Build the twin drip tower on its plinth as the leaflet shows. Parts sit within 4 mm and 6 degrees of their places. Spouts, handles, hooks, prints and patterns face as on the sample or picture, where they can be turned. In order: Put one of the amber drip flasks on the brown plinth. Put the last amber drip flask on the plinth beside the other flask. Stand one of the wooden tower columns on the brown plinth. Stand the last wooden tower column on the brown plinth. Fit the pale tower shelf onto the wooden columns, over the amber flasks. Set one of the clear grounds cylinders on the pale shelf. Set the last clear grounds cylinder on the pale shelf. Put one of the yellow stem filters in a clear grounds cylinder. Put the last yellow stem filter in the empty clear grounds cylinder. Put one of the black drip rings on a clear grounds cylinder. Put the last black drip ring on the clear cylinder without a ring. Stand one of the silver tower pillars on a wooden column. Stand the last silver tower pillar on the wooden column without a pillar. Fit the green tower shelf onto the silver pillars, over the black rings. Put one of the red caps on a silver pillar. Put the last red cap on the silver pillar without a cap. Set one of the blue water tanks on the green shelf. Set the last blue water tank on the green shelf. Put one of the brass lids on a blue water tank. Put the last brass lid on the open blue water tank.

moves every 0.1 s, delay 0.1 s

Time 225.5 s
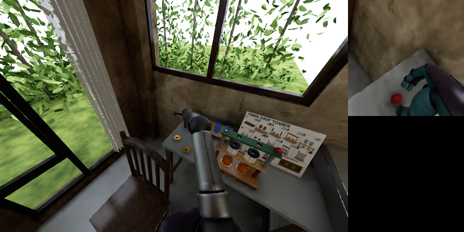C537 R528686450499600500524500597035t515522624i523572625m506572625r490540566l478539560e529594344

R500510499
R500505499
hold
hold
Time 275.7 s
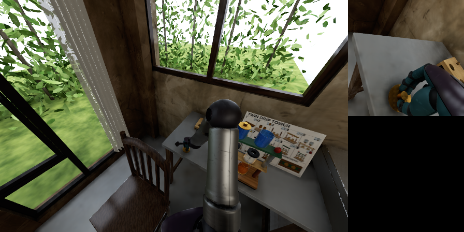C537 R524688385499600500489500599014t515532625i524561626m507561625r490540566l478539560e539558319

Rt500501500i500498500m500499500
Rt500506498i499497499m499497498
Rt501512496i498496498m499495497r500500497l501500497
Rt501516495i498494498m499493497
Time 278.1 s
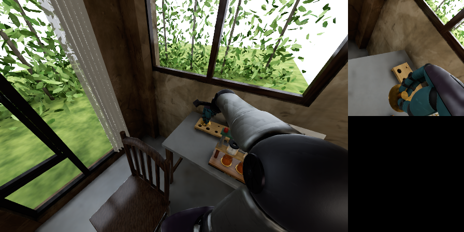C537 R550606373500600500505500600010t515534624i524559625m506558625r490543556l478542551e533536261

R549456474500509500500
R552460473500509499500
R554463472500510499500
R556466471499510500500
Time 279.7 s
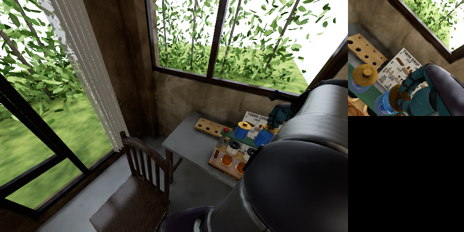C537 R609591342500600500541500591010t515534624i524559625m506558625r490543556l478542551e532536261

hold
hold
hold
R500506499
R500513499t500514495
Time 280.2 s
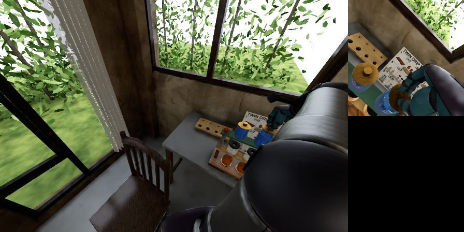C537 R609592343500600500541500591010t515534624i524559625m506558625r490543556l478542551e532536261

R500516498
R500514499
R500511499
R500509500
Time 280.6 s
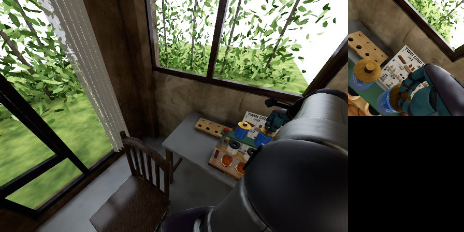C537 R609597342500600500541500591010t514534624i524559625m506559625r490543556l478542551e532536261

R500506500
hold
hold
hold
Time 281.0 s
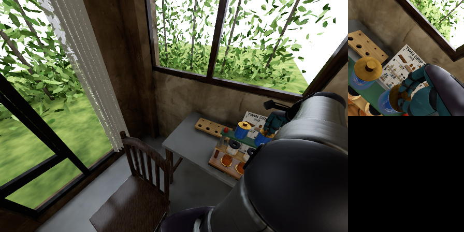C537 R609598342500600500541500591010t514534624i524558625m506559625r490543556l478542551e533536261

R500500499t500507498i499496499m500497499
Rt501500500i500499500m500499500
R500499499t500498500i500502500m500502500
R500498500t500496500i500504500m500504500
R500493500t500490500i500512500m500512500r500499502l500499501
R500488499t500478500i500523500m500524500r500497503l501498505
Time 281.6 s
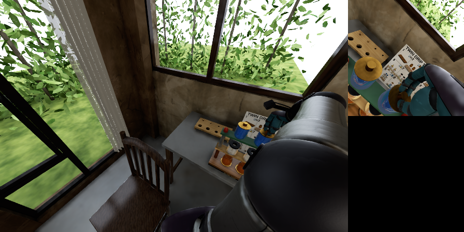C537 R609598342500600500541500591016t514530624i524561625m506561625r490543556l478542551e532536261

R500480496t500475500i500527500m500525500r500498506l500499503
R502473492500499500500i500519500m500519500r500499504l501498504
R504467481500497500500r500500503l501498503
R507464469500496500500r500500502l501498503
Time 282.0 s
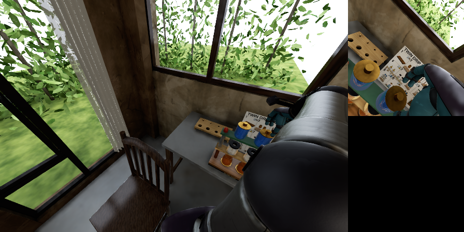C537 R609591341500600500540500592067t514506624i524588626m506588626r490540561l478540556e532536260

R508467461500495500500t501499500r500500502l500500502
R508475460500495500500r500500502
R507488468500495500500r500500502l500500501
R505500477r500500502l500500502
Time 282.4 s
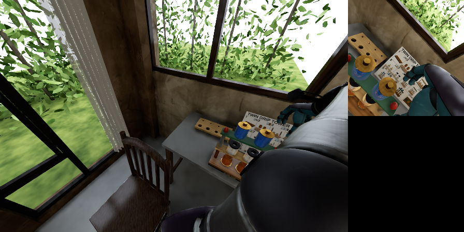C537 R611581329500600500535500594070t515504624i524589626m506589626r490540564l478539558e529536257

R503505488r500500502
hold
hold
hold
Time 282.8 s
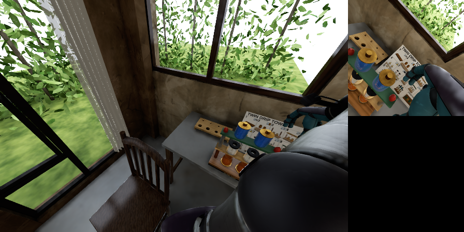C537 R612582325500600500533500594070t515504624i524589626m506589626r490540566l478539560e529536257

hold
hold
hold
hold
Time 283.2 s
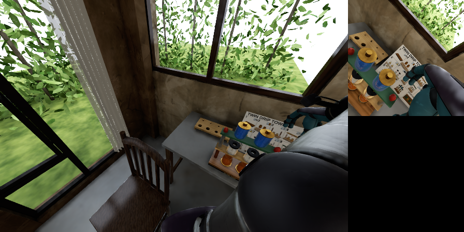C537 R612582325500600500533500594070t515504624i524589626m506589626r490540566l478539560e529536257

hold
hold
hold
hold
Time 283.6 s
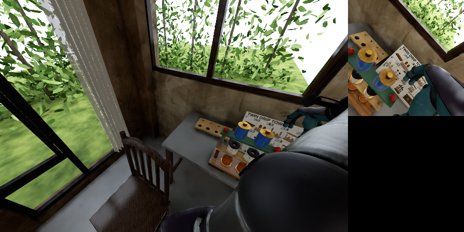C537 R612582325500600500533500594070t515504624i524589626m506589626r490540566l478539560e529536257

done
